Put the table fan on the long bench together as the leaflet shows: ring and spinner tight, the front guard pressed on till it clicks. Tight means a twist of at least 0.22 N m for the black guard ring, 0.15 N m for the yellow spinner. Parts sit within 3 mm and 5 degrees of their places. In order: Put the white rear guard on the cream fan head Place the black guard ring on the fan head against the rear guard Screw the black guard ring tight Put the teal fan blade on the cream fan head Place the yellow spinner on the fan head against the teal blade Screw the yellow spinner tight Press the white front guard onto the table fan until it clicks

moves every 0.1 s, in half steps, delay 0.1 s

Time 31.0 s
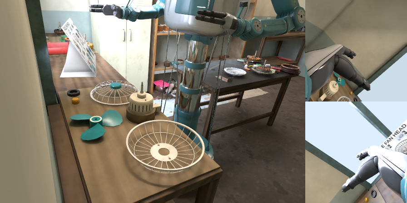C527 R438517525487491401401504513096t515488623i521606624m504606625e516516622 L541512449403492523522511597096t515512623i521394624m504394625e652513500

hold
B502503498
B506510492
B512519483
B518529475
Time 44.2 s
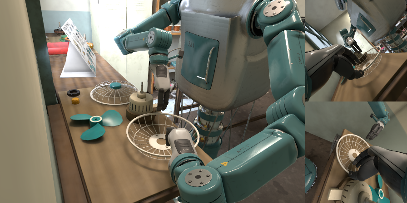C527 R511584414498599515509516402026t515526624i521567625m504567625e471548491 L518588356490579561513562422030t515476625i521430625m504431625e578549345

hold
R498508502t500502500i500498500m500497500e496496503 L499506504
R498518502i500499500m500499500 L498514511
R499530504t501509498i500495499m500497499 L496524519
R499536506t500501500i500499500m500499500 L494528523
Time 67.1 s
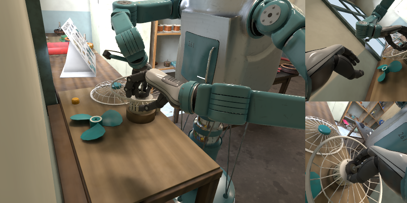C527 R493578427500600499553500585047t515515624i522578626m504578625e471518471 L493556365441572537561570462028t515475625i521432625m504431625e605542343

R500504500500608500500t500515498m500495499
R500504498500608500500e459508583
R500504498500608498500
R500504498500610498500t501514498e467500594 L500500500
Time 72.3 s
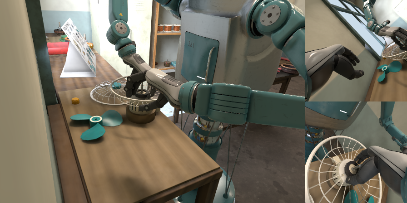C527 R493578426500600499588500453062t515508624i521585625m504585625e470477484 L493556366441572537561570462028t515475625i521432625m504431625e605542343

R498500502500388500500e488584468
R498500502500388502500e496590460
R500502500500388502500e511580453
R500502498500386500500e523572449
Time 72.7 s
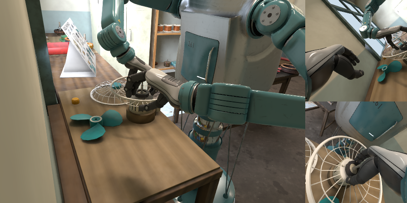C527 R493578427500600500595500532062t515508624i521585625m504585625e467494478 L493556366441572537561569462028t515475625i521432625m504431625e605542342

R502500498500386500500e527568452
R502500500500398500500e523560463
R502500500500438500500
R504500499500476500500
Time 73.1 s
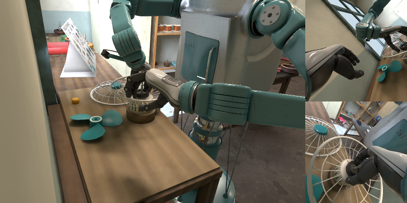C527 R492579427501600500547500588062t515508624i521585625m504585625e472508469 L493556366441572537561570462028t515475625i521432625m504431625e605542343

hold
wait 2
Rt500501500i500499500m500499500
Rt500505500i500495500m500495500
hold
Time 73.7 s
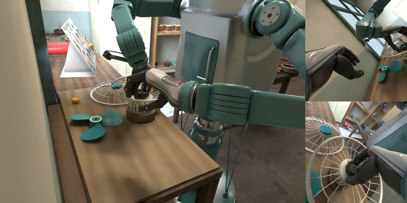C527 R493578427500600500543500590062t515508624i521585625m504585625e473509467 L493556366441572537561570462028t515475625i521432625m504431625e605542342

Rt500505500i500495500m500495500
Rt500504500i500495500m500495500
Rt500504500i500495500m500495500
Rt500499500i500501500m500495500
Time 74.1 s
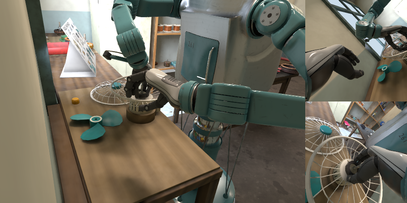C527 R493578427500600500543500590050t515513625i521579625m504578626e473509467 L493556366441572537561570462028t515475625i521432625m504431625e605542342

Rt501503500i500498500m500499500
Rt501509499i500494499m500498499e507478493
Rt501514498i500491499m501497499e512464488
Rm501496499e517454484
R500500500500522500500t500514498i500490499m500494499e497484507
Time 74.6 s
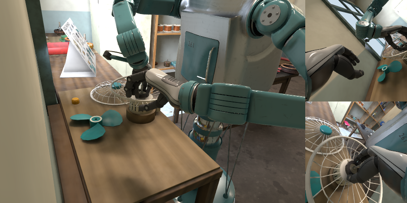C527 R493578427500600500543500590048t515515624i521578625m504578625e474505466 L493556366441572537561570462028t515475625i521432625m504431625e605542343

R500500500500564500500e465532539
R500500500500596500500e446550568
R500500500500606500500
R500500500500606500500
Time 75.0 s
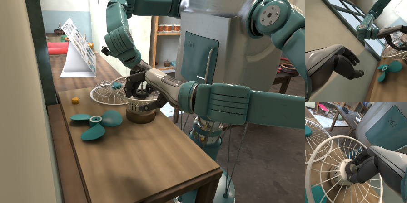C527 R493579427500600500581500559047t514515624i522578625m504578626e469508473 L493556366441572537561570462028t515475625i521432625m504431625e605542343

R500500500500606500500
R500500500498608500500
R500500500498608500500
R500500498500606498500
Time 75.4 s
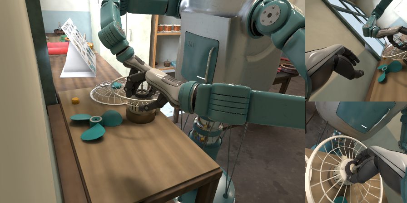C527 R493579427499600500599501485047t514515624i522578625m504578626e460507490 L493556366441572537561570462028t515475625i521432625m504431625e605542343

R500500498500602498500e492440554
R500500498498598500500e512400518
R502500498498592500500
R506500497500584498500
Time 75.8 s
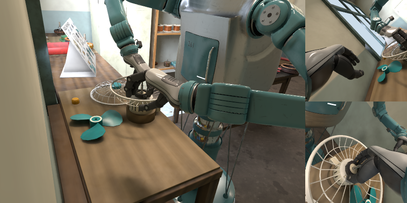C527 R493579427499600500564500423047t515515624i522578625m504577625e459494501 L493556366441572537561570462028t515475625i521432625m504431625e605542343

R502498498500560498500t502514499i499491499e573394425
R496498499500536500500e538456464
R496500499500524502500e514486487
R498500500500520502500
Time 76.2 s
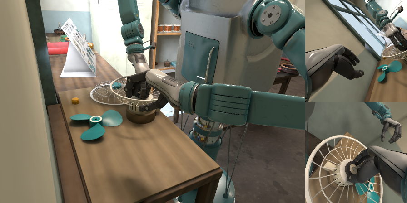C527 R493579427500600500530500404047t515514625i522577626m504577626e470473489 L493556365441572537561570462028t515475625i521432625m504431625e605542343

R500500500500518500500
R500500500500518500500e505496495
R500500500500518500500
R500500500500518500500
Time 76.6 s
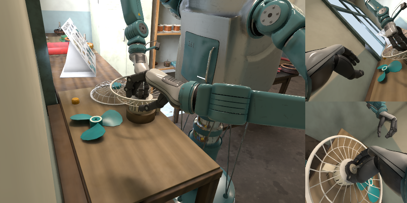C527 R493579427500600500516500401047t515515625i522577626m504577626e472471487 L493556366441572537561570462028t515475625i521432625m504431625e605542343

R500500500500518500500
R500500500500518500500
R500500500500518500500
R500500498498536500500e504502491
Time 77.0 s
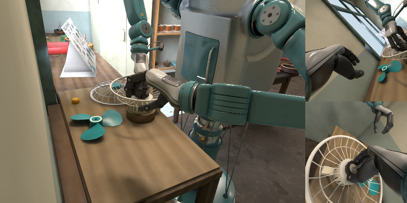C527 R493579427500600500503500400047t515515625i522577626m504577626e474470485 L493556366441572537561570462028t515475625i521432625m504431625e605542343

R499500496498568500500e496514489
R499500496500594500500e486536482
R500500498500606500500e472564481
R500502498500608500500e463594479
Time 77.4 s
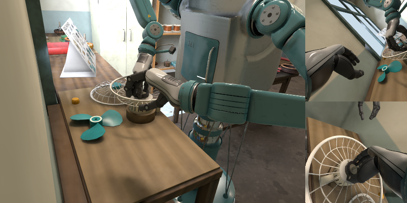C527 R493579426500600500453500412047t515514625i521577626m504576626e474473482 L493556366441572537561570462028t515475625i521432625m504431625e605542343

R498500500500608500500e468618474
R498500500500606500500e483628467
R500502500500606500500
R500500500500606500500e518590456
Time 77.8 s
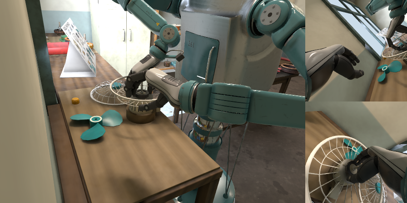C527 R493579426500600500404500470047t515514625i521577626m504576626e468495477 L493556366441572537561570462028t515475625i521432625m504431625e605542343

R502500498500608502500e520612466 L500500500
R500502500500588502500e517602480
R500502500500546500500
R500500500500514500500
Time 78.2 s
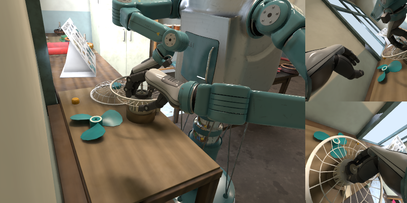C527 R493579427500600500407500536047t515514625i521577626m504577626e471515470 L493556366441572537561569462028t515475625i521432625m504431625e605542343

hold
hold
R500500500500494500500t501508499i499495499m501498499
R500498500500488500500t500501500i500499500m500499500
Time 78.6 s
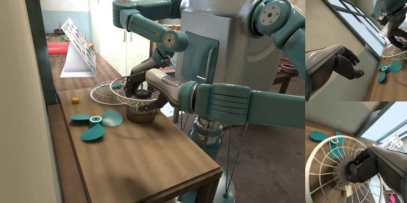C527 R493579427500600500408500538047t515514625i521577626m504577626e471517470 L493556366441572537561570462028t515475625i521432625m504431625e605542343

R500498500500482500500t500499500i500501500m500501500e495502507
R500498498498472500500t499498500i500501500m500502500
R502500498498440500500t499498500i500502500m500502500e483454518
R502500500500408500500t499498500i500502500m500503500
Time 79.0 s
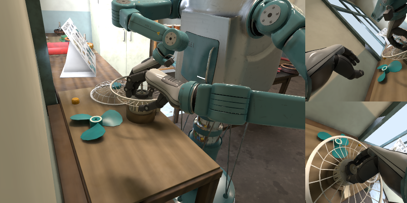C527 R493579426500600500402500521052t515512625i521579626m504579626e470517472 L493556366441572537561570462028t515475625i521432625m504431625e605542343

R500498502500390500500t500495500i500506500m500507500e464442558
R500500502500388500500t500496500
R500500500500388500500m500504500e461452585
R500500500500388498500t500500499
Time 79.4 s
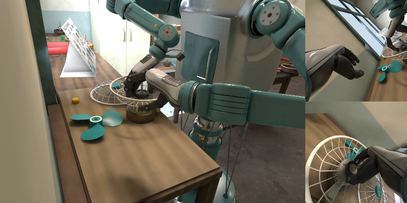C527 R493579427500600500416500446062t515508625i521585626m504585626e464505482 L493556366441572537561570462028t515475625i521432625m504431625e605542343

R500498500500388498500e475460592
R500498502500388498500
R500500500500392498500e505432538
R500500500500400498500e526406495
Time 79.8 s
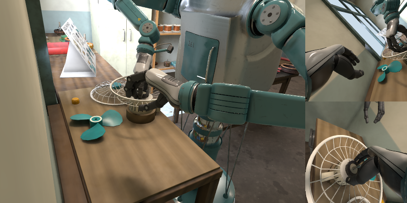C527 R493579427499600501482501402062t515508624i521585626m504585626e459496500 L493556366441572537561570462028t515475625i521432625m504431625e605542343

R498498498500420498500
R495496497498446498500
R498498498500462498500
R498500498500466500500
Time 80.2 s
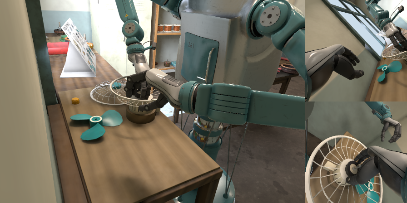C527 R493579427500600500534500406062t515508624i521585626m504585626e465479496 L493556366441572537561570462028t515475625i521432625m504431625e605542342

R499498496500466500500e527476462
R500500498500464500500e512494477
R500500502500450500500e506504480
R500502502500422500500e503522471
